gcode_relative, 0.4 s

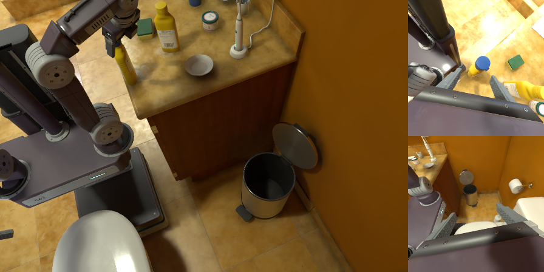R 409 -73 980, -3 79 -61, 99 12 11, 110. L -101 339 1030, -41 -24 -88, -57 82 5, 80. Camera 689 369 1671, -49 12 -87, 38 92 -9

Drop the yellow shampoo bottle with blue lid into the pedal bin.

T2 G91 G1 X-28.3 Y-7.0 Z-7.2 A-7.4 B7.0 C4.9 S80.3
